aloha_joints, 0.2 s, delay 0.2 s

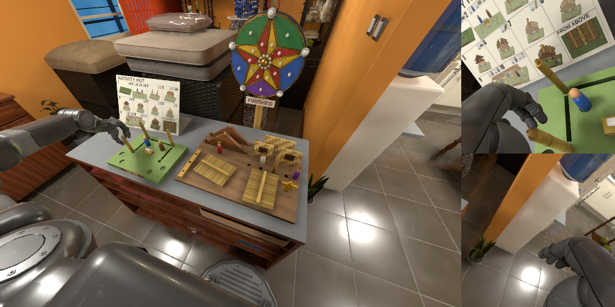R joints 7 117 24 108 -76 77 -143, 381 -395 462, 0 0 -100, 98 -17 0, 96, tips 15 -12 123, 21 106 124, 4 106 125, -13 107 122, -28 104 102. L joints 68 88 -83 69 93 -35 3, 418 700 119, 4 2 -100, -93 -38 -4, 32, tips 15 -23 124, 24 -71 126, 6 -71 125, -10 -41 63, -21 -40 56. Torso joints 337. Base. Head 20 46. Camera 72 29 608, 64 24 -73, 34 -94 0
[1.185, 1.542, -1.453, 1.199, 1.629, -0.618, 0.050, 0.34, 0.015, -0.023, 0.124, 0.024, -0.071, 0.126, 0.006, -0.071, 0.125, -0.010, -0.041, 0.063, -0.021, -0.040, 0.056, 0.124, 2.045, 0.412, 1.876, -1.320, 1.349, -2.502, 1.00, 0.015, -0.012, 0.123, 0.021, 0.106, 0.124, 0.004, 0.106, 0.125, -0.013, 0.107, 0.122, -0.028, 0.104, 0.102, 0.337, 0.000, 0.000, 0.000, 0.349, 0.804]

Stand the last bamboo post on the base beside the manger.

[1.210, 1.569, -1.422, 1.289, 1.522, -0.674, 0.169, 0.34, 0.015, -0.023, 0.124, 0.024, -0.071, 0.126, 0.006, -0.071, 0.125, -0.010, -0.041, 0.066, -0.021, -0.038, 0.058, 0.125, 2.044, 0.412, 1.876, -1.320, 1.349, -2.502, 1.00, 0.015, -0.012, 0.123, 0.021, 0.106, 0.124, 0.004, 0.106, 0.125, -0.013, 0.107, 0.122, -0.028, 0.104, 0.102, 0.337, 0.000, 0.000, 0.000, 0.348, 0.803]
